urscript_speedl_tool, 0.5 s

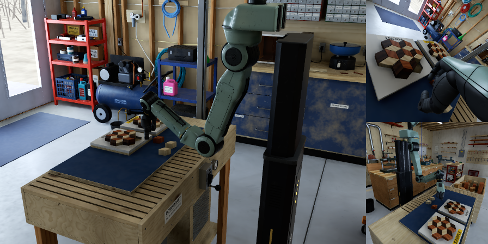R -180 747 1752, 0 100 0, -10 0 100, 22, tips 22 28 129, 22 85 130, 8 52 89, -13 48 79. Base. Camera 827, 0 36 93, 100 0 0

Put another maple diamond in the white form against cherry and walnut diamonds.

speedl(in_tool([-0.142, -0.135, 0.036, -0.02, 0.01, -0.95]), a=5)
rq_move(208)
set_thumb([0.000, 0.000, 0.000])
set_index([0.000, 0.000, 0.000])
set_middle([0.000, 0.000, 0.000])
set_ring([0.000, 0.000, 0.000])
set_base([0.000, 0.000, 0.000])
